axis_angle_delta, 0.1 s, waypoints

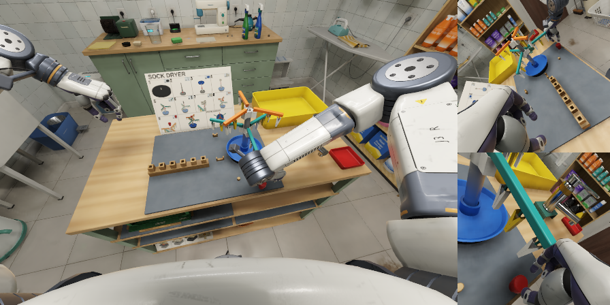R 408 -150 82, 0 0 -100, 64 -77 0, 15, tips 15 26 124, 15 68 126, 7 44 74, -10 41 66, -22 39 59. L 537 364 282, 0 0 -100, -17 99 0, 14, tips 15 -26 124, 15 -67 125, 6 -43 74, -10 -41 66, -21 -39 60. Camera 126 -3 597, 63 -2 -78, -4 -100 0

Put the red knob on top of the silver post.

right position: 0.0 0.1 -1.9; gripper: 2.8; thumb: 0.0 -1.1 0.0; index: 0.0 1.1 0.0; middle: 0.0 0.0 0.0; ring: 0.0 0.0 0.0; little: 0.0 0.0 -0.1
left position: 0.0 0.1 0.0; rotation: -0.85 -0.38 0.36 0.2; gripper: 1.5; thumb: 0.0 0.0 0.0; index: 0.0 0.0 0.0; middle: 0.0 0.0 0.0; ring: 0.0 0.0 -0.1; little: 0.0 0.0 -0.1
